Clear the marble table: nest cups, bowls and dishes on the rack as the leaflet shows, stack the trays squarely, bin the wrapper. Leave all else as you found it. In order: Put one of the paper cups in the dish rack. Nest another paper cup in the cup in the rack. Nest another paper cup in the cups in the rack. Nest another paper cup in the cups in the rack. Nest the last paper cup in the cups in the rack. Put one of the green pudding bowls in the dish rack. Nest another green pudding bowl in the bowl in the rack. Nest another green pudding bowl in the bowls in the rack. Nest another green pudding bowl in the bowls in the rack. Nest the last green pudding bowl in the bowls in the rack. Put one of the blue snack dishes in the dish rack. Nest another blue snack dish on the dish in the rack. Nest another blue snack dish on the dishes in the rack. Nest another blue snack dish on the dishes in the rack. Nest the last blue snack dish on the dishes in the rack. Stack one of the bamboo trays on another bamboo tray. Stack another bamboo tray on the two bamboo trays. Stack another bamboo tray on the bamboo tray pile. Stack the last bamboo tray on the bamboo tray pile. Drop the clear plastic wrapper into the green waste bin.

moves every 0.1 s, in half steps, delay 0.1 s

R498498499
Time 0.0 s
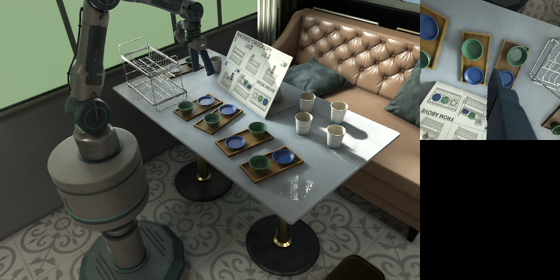C538 R472679595500600500437500577090e408575537

B504503500
B514509500
B527517500
B538525500
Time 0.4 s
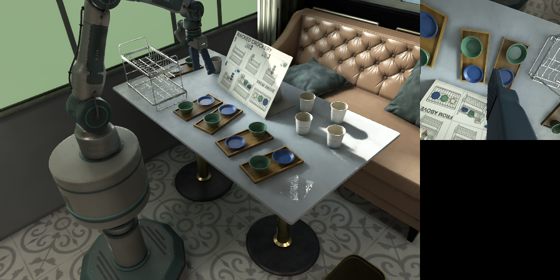C538 R473678598500600500437500577090e409575540

B545530500
B548531500
R497496497 B546530500
B540525500
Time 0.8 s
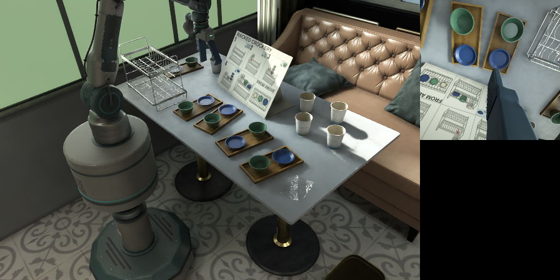C538 R480679621500600500437500577090e415575560

B529519500
B516510500
hold
hold
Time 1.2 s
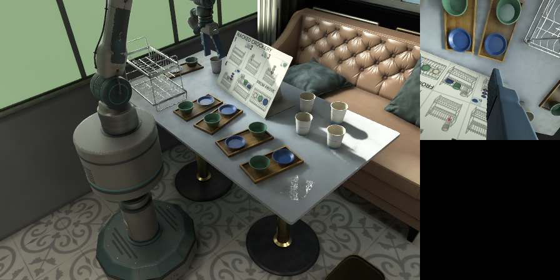C538 R484679633499600499437500577090e420575574

hold
hold
hold
hold
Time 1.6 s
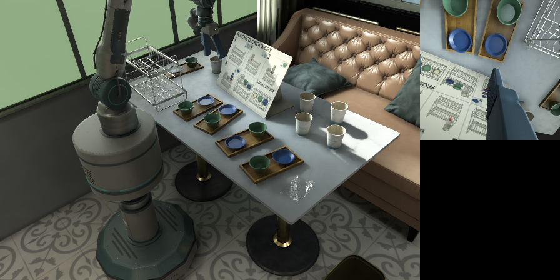C538 R484679632500600500437500577090e420575575

hold
R499508525502504501500
R499518554502510501460
R499530583502516501460
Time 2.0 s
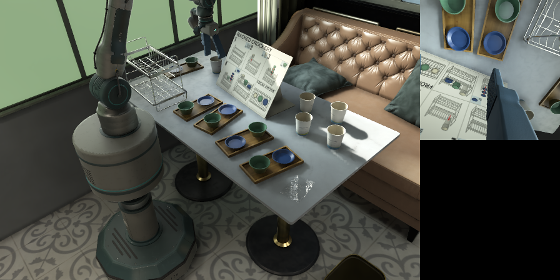C538 R484679634499600500437499578090e421576576

R498536599504520499460
R500538606506520500460
R502536607508520502472
R504536607508520502500
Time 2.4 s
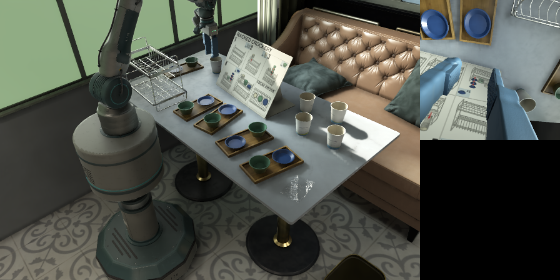C538 R484688657499600502450497586034e427583588

R506538608508522500500
R508538609508520500500
R510536609508520502500
R512538608508520502500
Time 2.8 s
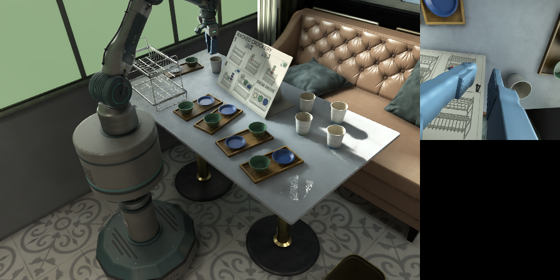C538 R486696680498600507463493593022e433594603

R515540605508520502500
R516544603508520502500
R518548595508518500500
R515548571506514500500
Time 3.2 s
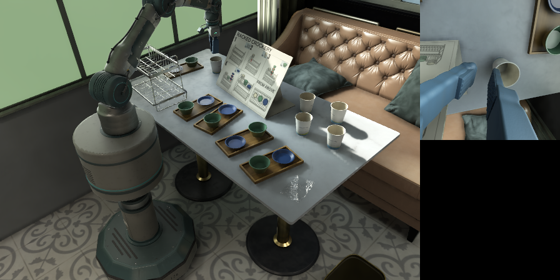C538 R488706702497599511478489597022e439612618

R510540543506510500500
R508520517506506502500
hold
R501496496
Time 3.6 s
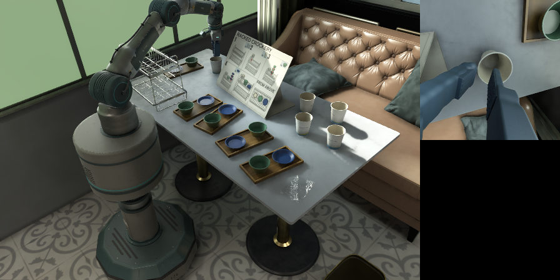C538 R490713711497599514484486598022e442624625

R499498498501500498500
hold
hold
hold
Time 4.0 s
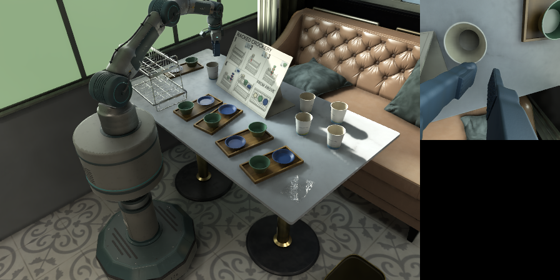C538 R490713711498599514484486598022e442624625

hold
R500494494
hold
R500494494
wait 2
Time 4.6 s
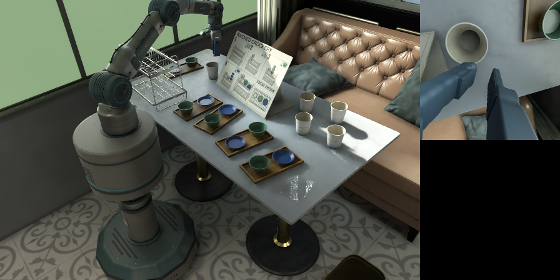C538 R490713711498599514484486598022e442624625

hold
R492496479500502500500
R482498455
R477500431
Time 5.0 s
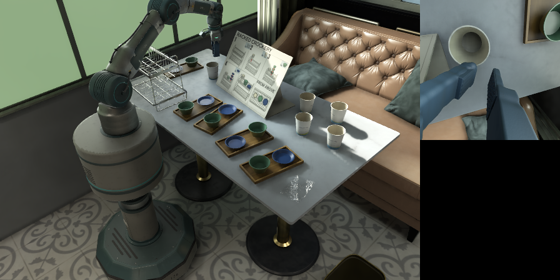C538 R489713708498599514485486598022e441622624

R478506419
R484508427
R491506447
R498502472
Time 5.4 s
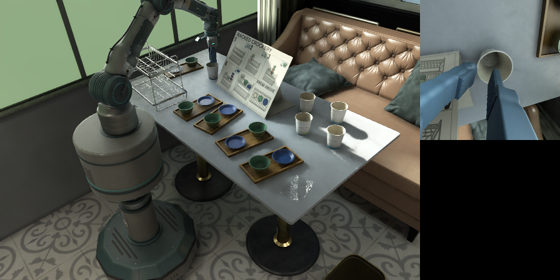C538 R486714693498599514485486598022e438608615

R499498489
hold
R499498498500498500500
hold
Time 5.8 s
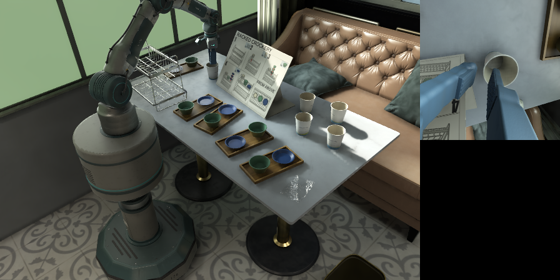C538 R485715691498599514485486598022e438606614

hold
R500512500
R499530502
R499544502
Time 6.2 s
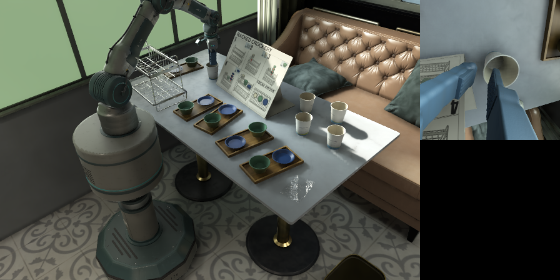C538 R486717691498599514484486598022e438607614

R499544502500500500500
R498540499
R500530500500500500485
R500520494
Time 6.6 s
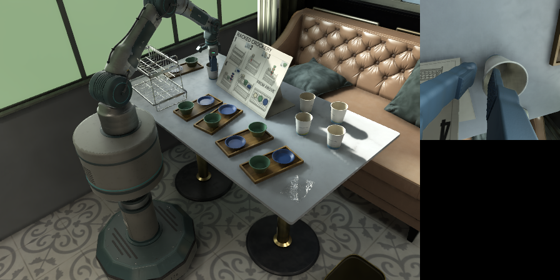C538 R486725692498599514484486598022e440612617

R500510492
hold
hold
hold
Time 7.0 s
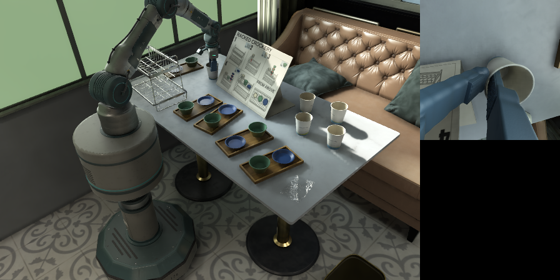C538 R486729692497599514484486598004e441613618

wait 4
R501500498
hold
hold
R498480499
R496458499
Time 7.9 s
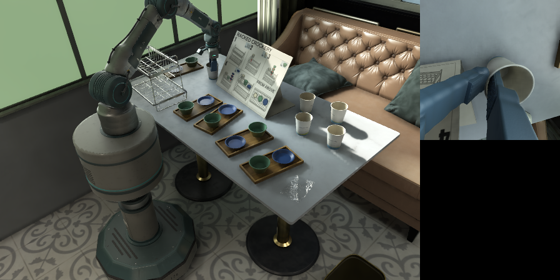C538 R486729692497599513484486598004e441613618

R488434499502500501500
R478420498504498501500
R463410499506498502500
R449406497506496502500
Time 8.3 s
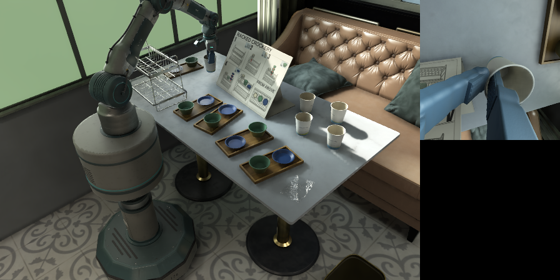C538 R483715692497599515483484597004e438607614

R436408498504496501500
R430412498504496501500
R426418497
R423422494501496502500
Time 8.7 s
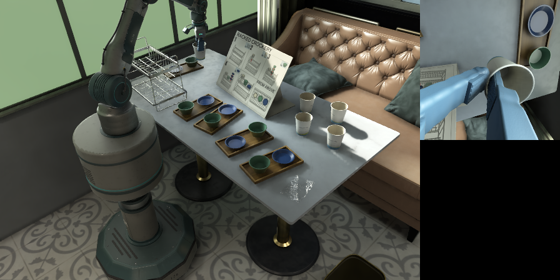C538 R469696692496598519481481596004e428594607

R419426493501494502500
R415430492
R412434493500496500500
R409440490500496500500
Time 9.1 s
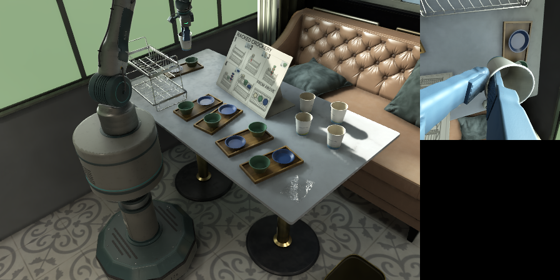C538 R451681690495598519478480596004e417585599

R405446489499494502500
R404450486499494502500
R400458485498494501500
R396466484498494499500
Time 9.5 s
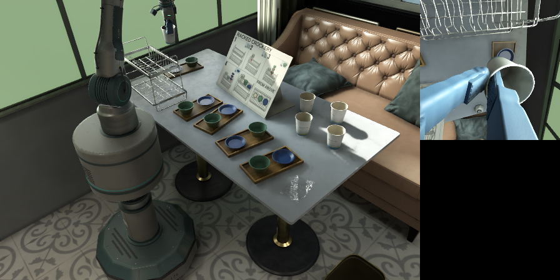C538 R431671688495598519475481595004e407578592

R395478482496494499500
R395488480496494499500
R398504478496494501500
R405518476496494501500
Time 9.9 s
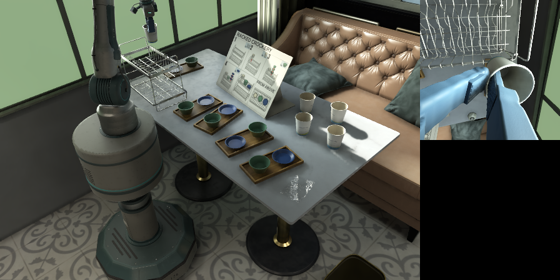C538 R409667685496599516470483594004e398575586

R428528481496496501500
R458530488498496501500
R481520492
R495506494
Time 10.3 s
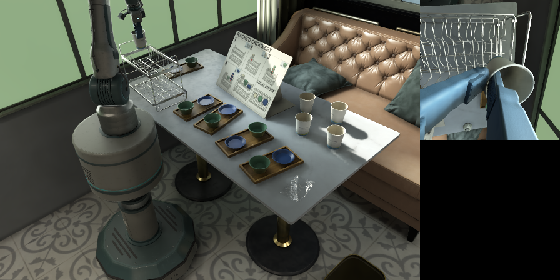C538 R397673682496599513468486594004e394574585

R499498496500500500500
hold
hold
R505510489
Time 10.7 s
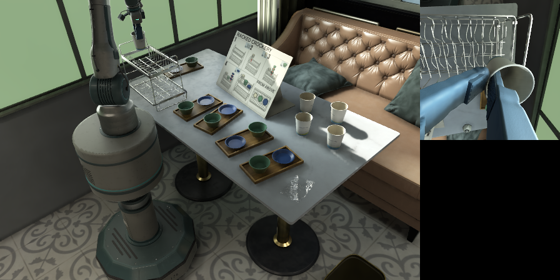C538 R396674681495599513467486593004e394574585

R509524482
R509544484
R504556493
R501554498
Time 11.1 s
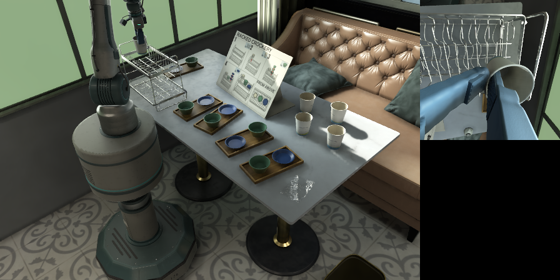C538 R397679679495599513467486593004e394574586

R501540498
R499526496
R499518496500500500511
R499510498
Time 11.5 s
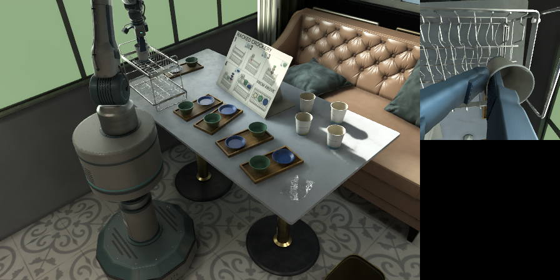C538 R397690679495599513467486593004e394576590

R501504498
R500500500
R499498502
R498498501
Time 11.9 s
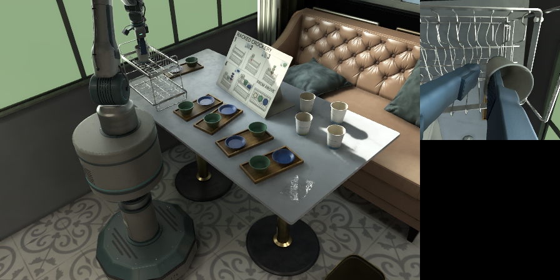C538 R397691680495599513467486593017e395577591

R498496499
hold
hold
R501476498
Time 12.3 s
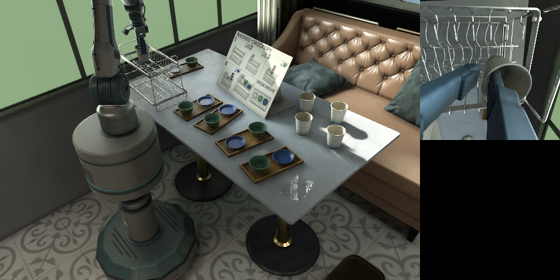C538 R397691680495599513467486593017e394577591

R500452500
R506436495
R519434487500502500500
R548446466498504499500
